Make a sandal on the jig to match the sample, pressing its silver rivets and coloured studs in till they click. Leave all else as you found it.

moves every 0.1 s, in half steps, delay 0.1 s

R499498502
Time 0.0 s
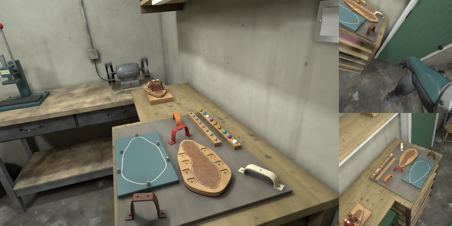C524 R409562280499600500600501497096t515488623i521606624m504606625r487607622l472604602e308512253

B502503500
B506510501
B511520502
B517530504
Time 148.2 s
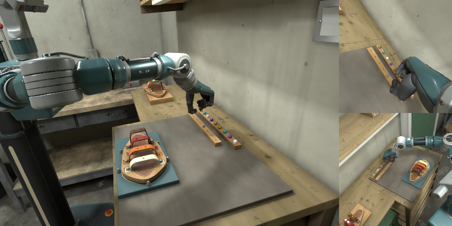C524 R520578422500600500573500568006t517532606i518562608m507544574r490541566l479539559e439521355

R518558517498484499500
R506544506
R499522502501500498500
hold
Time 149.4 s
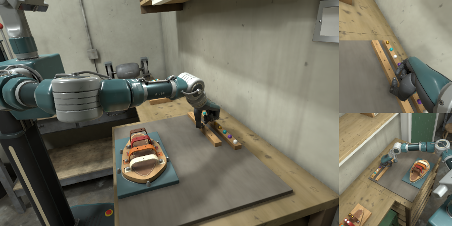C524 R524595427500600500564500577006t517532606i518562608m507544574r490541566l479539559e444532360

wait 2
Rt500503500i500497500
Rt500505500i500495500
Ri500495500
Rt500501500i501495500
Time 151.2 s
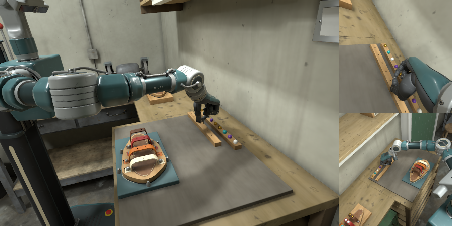C524 R524588426500600500564500577001t518534606i519555608m507544567r490541559l479540554e444529360

R461458461501468506500i500495497l500501499e485498475
R454478454502464508500i501495497m500500499e482502473
R452492450502462508500t500505498i501494497m500501498r500501499l500501499
R450500449500462507500t500506497r500501499
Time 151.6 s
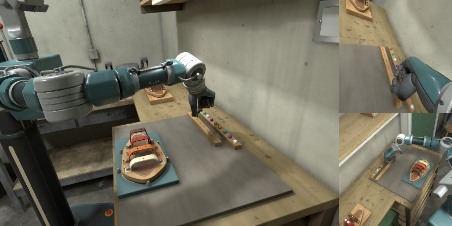C524 R516579418496600500544501590001t518534606i519555608m507544565r490542558l478541553e440528354

R450504449500462507500r500501498l500500499
R449506451502462508500i501494496m500500499
R449506451502462508500
R450504449500464507500
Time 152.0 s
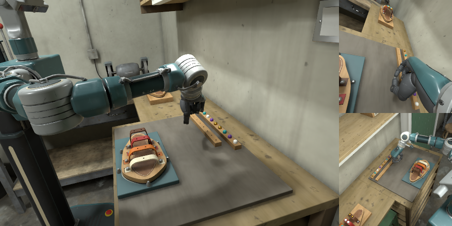C524 R506579407491600500517502599001t517534607i519555608m507545563r490543556l478542551e436531348

R450504449499464509500e491500489
R450504449499462509500
R450504452500462507500
R450506452500464507500
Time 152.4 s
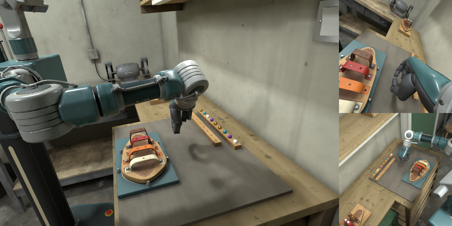C524 R495580395486599497488502599001t517534607i519555608m507545563r490543556l478541551e433532345

R450508452500470507500
R455514455499478504500
R472522474
R487528491499496502500
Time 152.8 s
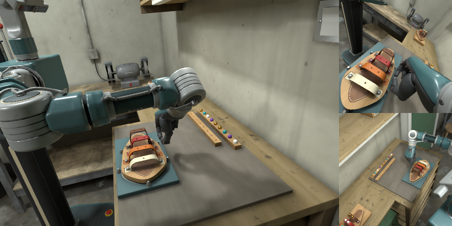C524 R485582384483598494466500594001t517534607i519555608m507545563r490543556l478541551e428534340

R497520501
hold
hold
R496498502
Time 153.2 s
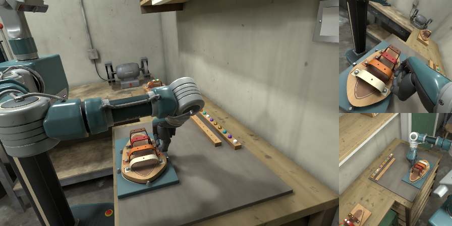C524 R484586383482598493465500594001t517534607i519555608m507545563r490543556l478541551e428536340

hold
R496502502
R494506501
R494506501
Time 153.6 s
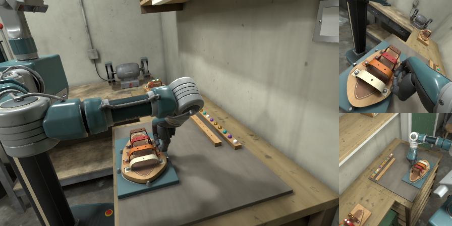C524 R483586383483598493465500594001t517534607i519555608m507545563r490543556l478541551e428536340

R496506502
R498508503
R499508502
R499506502
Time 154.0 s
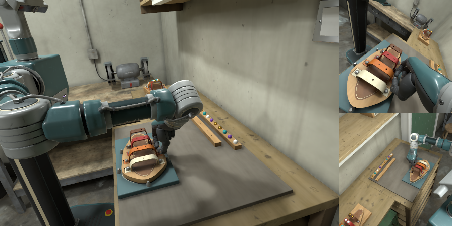C524 R483588383483598493465500594001t517534607i519555608m507545563r490543556l478541551e427537339

R497504501
R496502502
hold
hold
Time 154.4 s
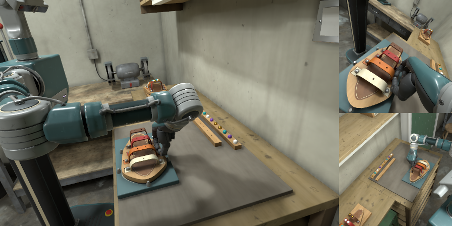C524 R483590382483598493465500594001t517534607i519555608m507545563r490543556l478541551e427537339

hold
R499502502504500491500t502513493i503488492m500500502r500499501l501500501e488496489
R497504501506500480500t503522486i505480485r500499502
R496504499510500475500t504529479i506475478m500500501r500500501
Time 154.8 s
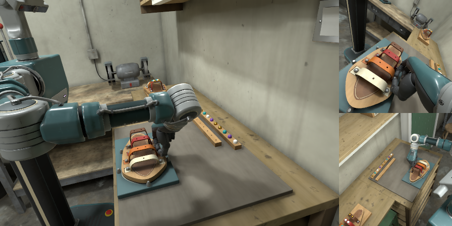C524 R483590383487599495465500594001t518534607i519555608m507545564r490542557l478541552e426537339

R496506499508500477500m500500499
R496512499505500486500t505529478i507474477r500501499l500500499
R497518501
R497526501r500500499
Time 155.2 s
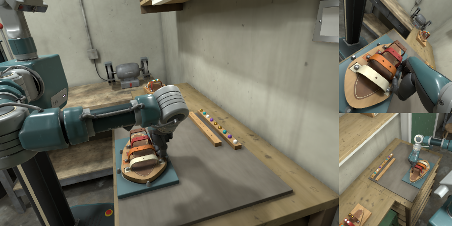C524 R483591382501600500465500594000t517535607i519555608m507545563r490543557l478541552e420537334

R497530501
R497532501
hold
Ri507473479m500500499
hold
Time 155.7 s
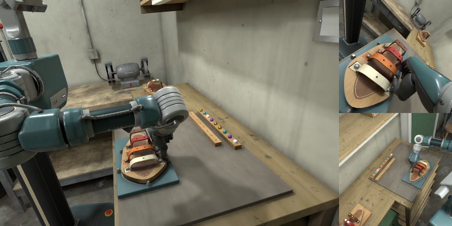C524 R483591382501600501465500594000t517536605i519556607m507545563r490543556l478541551e420538334

R496526502t503523486i505478486
R496514502t501508496i502492496m500500501
R496500502t500499500i500500501
R496496502i500501500
R494492501t499498500i499503500
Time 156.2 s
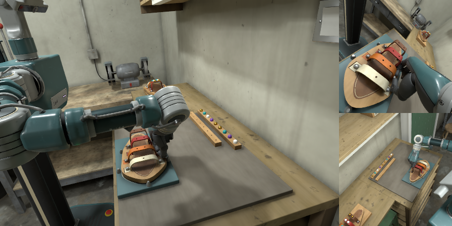C524 R483591383500600500465500594001t518535606i519556607m507545563r490543556l478541551e420538334

Rt500497500i499503500
Ri499504500m500499504r500499502l500499501
Ri499504500m500500506r500498506l501498505
Rt500499501m500500506r500499505
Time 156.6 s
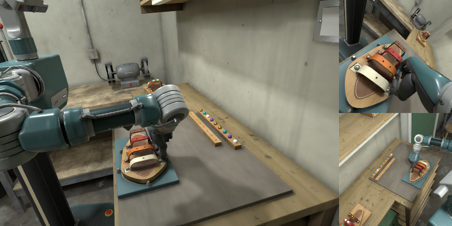C524 R483590382500600500465500594005t517532606i518560607m507544566r490542557l478541552e420538333

R499496502t500498501i500503501m499500506l500499503
R499482502m499499505r500500502l500500502
R499464504r500500502
R500440510499504502500r500500502l500500502e504474505
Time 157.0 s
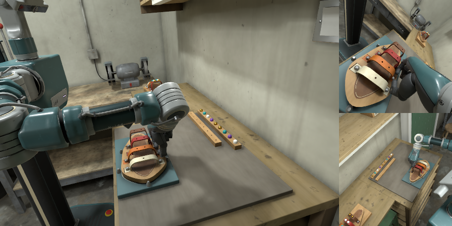C524 R483588382500600500465500594008t517530606i518564608m506544573r490541562l478539557e420537333

R505422521499510504500r500500502
R517426543497520508500l500500502
R526442561496528509500r500499502
R534462574497532512500l501500501
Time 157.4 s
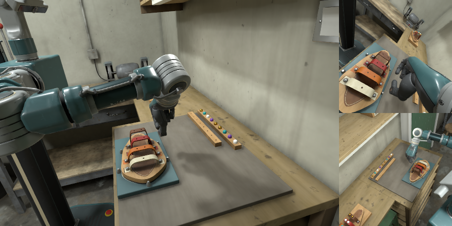C524 R486573389496600499475500597009t517530607i518564608m506543574r490541565l478539559e423532336

R536474580495534514500
R536480582495534514500e545482545
R536480582497534512500e539476546
R537480581497534512500
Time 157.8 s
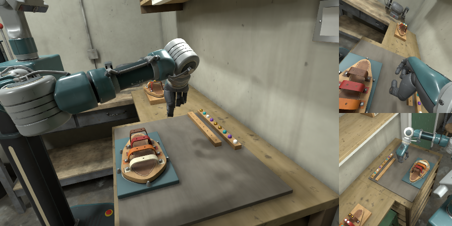C524 R494567406485599498500502600009t517530607i518564608m506543574r490540566l479539560e432528345

R536480580495534511500
R536480582495534511500
R536482582497532512500
R537482581497532512500e534482564
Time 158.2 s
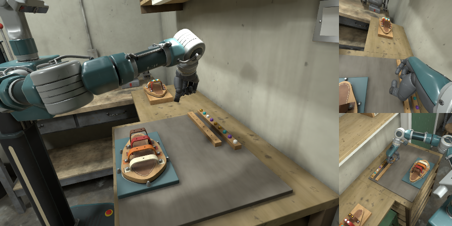C524 R502563423475597499525507596009t517530607i518564608m506543574r490540566l479539560e441523357

R536482580497534512500e532476567
R534480581495534511500
R533482580495532511500
R532484577497526508500
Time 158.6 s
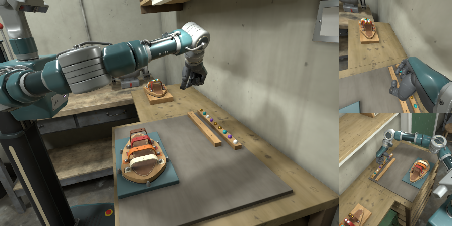C524 R510559441466594503547514587009t517530607i518564608m506543574r490540566l479539560e448519372

R529488568498518506500
R519504547499510502500
R509518526
R502514508
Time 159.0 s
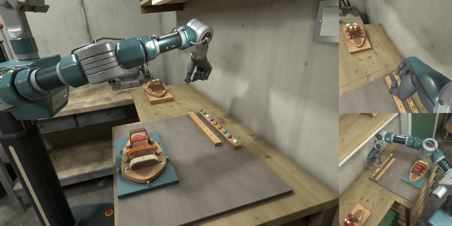C524 R516559454463593506556518581009t517530607i518564608m506543574r490540566l479539560e452518387

hold
R496500502500500500500
hold
R498502503
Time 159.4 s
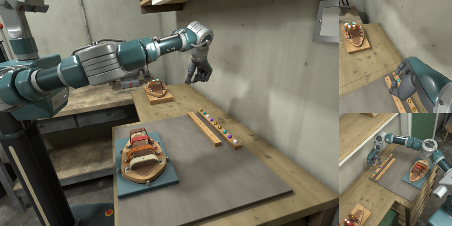C524 R516560454463593506557517581009t517530607i518564608m506543574r490540566l479539560e453519388

R503512507
R508524510499502497500e502510511
R512534515496508488500e503502502
R514540519493514481500
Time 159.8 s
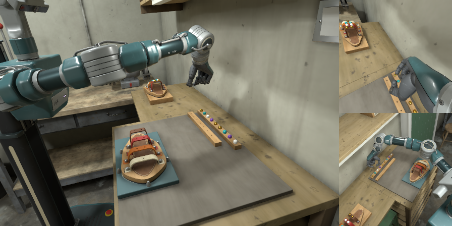C524 R518564455464593506558517580009t517530607i518564608m506543574r490540566l479539560e453520389

R515544520492518476500
R517548521492520473500
R517548521492520473500
R517550521492520473500
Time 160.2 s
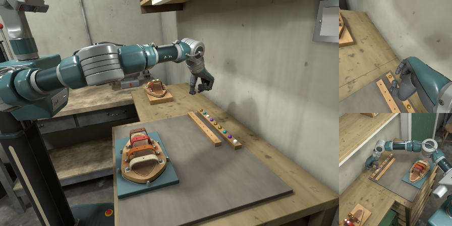C524 R523575459482598504571510570009t517530607i518564608m506543574r490540566l479539560e453519386

R517552521492518476500e502492518
R514550519495514479500e505494525
R507544512496508488500
R501536506
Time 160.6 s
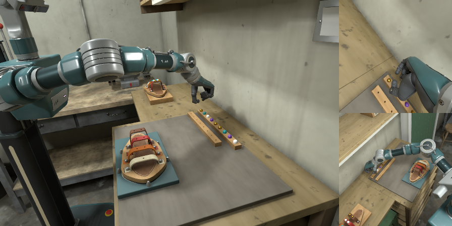C524 R527586463499600501579501561009t517530607i518564608m506543574r490540566l479539560e453517389

R500520500
hold
hold
hold
hold
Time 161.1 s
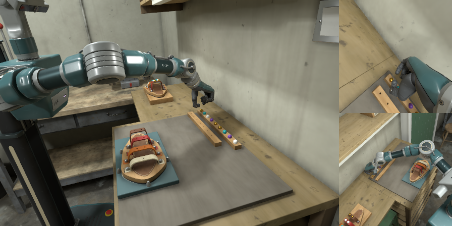C524 R527590463499600500580500561009t517530607i518564608m506543574r490540566l479539560e453519390

R496506502
R497514501
R497522501
R499522502
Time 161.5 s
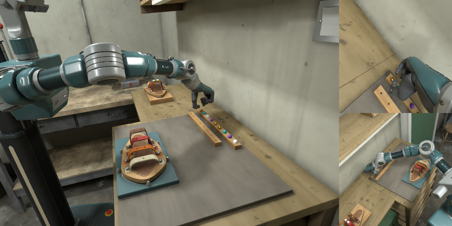C524 R527592463499600500580500561009t517530607i518564608m506543574r490540566l479539560e453520390

R499518502
R497510501
R496506502
hold
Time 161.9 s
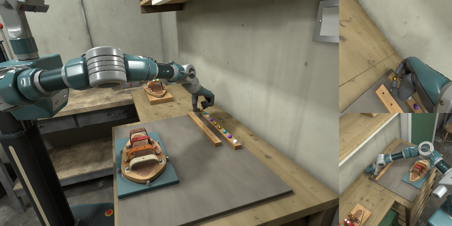C524 R527595463499600500580500561009t517530607i518564608m506543574r490540566l479539560e454522390

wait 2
Rt500505500i500495500
hold
Ri500495500
Rt500498500i500495500
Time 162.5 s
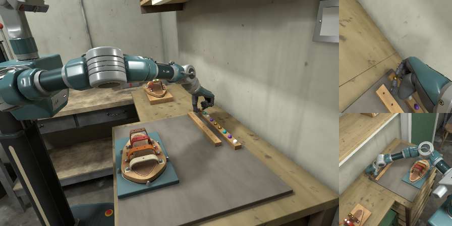C524 R527596463499600500580500561004t517533607i518561608m506543574r490540566l479539560e454522390

Ri501495500
R499498502t500499499i500499499
R497496501t500503498i500499498m500500499r500500499l500500499
R497492501t500503499m500500497r500500497l500500497
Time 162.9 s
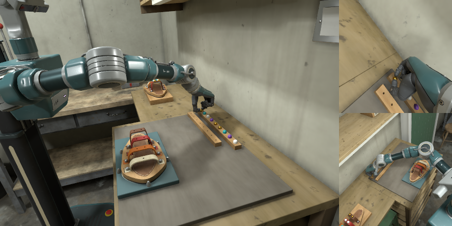C524 R527595463499600500580500561004t517531607i519557608m506543574r490540566l479539560e454522390

R497486501t500503499i500497499
R496482502m500500497r500500497l500500497
R496472502m500500497r500501497l500501498
R493464496i501496498e496482495
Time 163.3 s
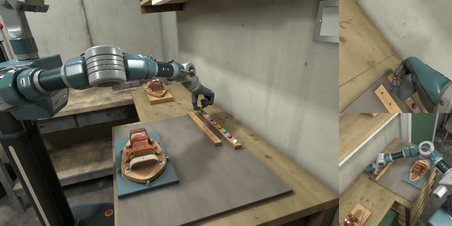C524 R527593463499600500580500561002t517533606i518558608m506543571r490540563l479539556e454521390

R482464476m500501498l500501499e489472473
R469470453r500501499e481472446
R457476428m500500498l500500499e472472423
R448482412r500500499e461474408
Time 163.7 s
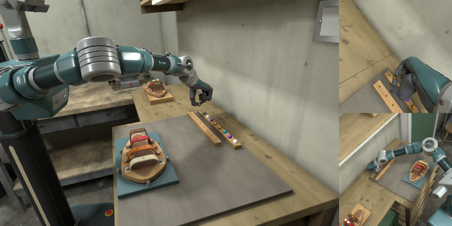C524 R524586458500600500580500561002t517533606i519558608m506544568r490541560l478541555e451515383

R443484409r499500499e455478409
R442486410t501503498i501495497m500500499r499500498l500501499
R444486411i501494497m500501498r500501498l500501498
R445486410t500504498r500501498
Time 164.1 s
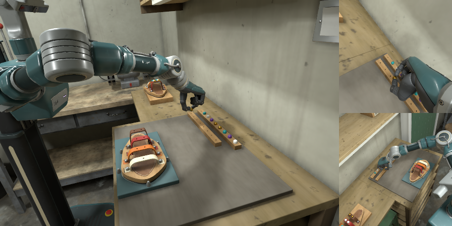C524 R512582438500600501580500560002t518533606i519558608m506544566r490542559l478541554e441510363

R443486409m500501498r500501498l501500498e435502417
R443486409e429502423
R445484410i501494496m500500499
R445484410
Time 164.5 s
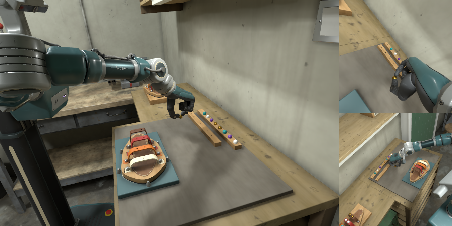C524 R501579417500600501580499561003t518533607i519557608m506545564r490543557l478541551e426510344

R445486410e419542431
R444486411497502501500e416550436
R445486410e412546445
R445486410e410546454
